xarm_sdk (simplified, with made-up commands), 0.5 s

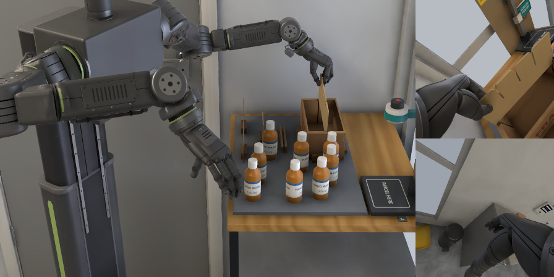R 524 -215 378, 0 0 -100, 100 0 0, 81, tips 13 -10 103, 18 89 104, 3 90 105, -11 90 102, -24 88 86. L 316 678 179, 6 3 -100, -93 -37 -7, 0, tips 13 -32 104, 17 -44 106, 3 -43 104, -11 -40 103, -24 -41 92. Base. Camera 1107 -1042 1044, -51 70 -49, 82 57 -3
right.set_servo_cartesian([523.8, -214.7, 377.8, -179.8, -0.1, 90.0])
right.set_gripper_position(850)
right.move_thumb(12.5, -10.3, 103.3)
right.move_index(17.8, 89.0, 104.3)
right.move_middle(3.3, 89.6, 105.3)
right.move_ring(-10.5, 89.9, 102.2)
right.move_little(-23.7, 87.8, 85.8)
left.set_servo_cartesian([316.0, 678.2, 179.0, -176.0, 0.4, -68.4])
left.set_gripper_position(0)
left.move_thumb(13.2, -32.5, 103.6)
left.move_index(17.4, -44.2, 105.6)
left.move_middle(3.1, -43.4, 103.6)
left.move_ring(-10.7, -39.8, 102.7)
left.move_little(-23.6, -40.8, 91.5)
base.move(0.0, 0.0, 0.0)

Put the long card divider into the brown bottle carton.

right.set_servo_cartesian([523.6, -214.7, 377.9, -179.9, -0.1, 89.9])
left.set_servo_cartesian([313.8, 676.2, 168.4, -176.1, 0.4, -68.4])
left.set_gripper_position(1)
left.move_thumb(13.8, -44.5, 98.5)
left.move_index(16.5, -34.0, 101.6)
left.move_middle(3.2, -41.5, 103.2)
left.move_ring(-10.1, -36.3, 100.9)
left.move_little(-23.4, -40.9, 91.5)
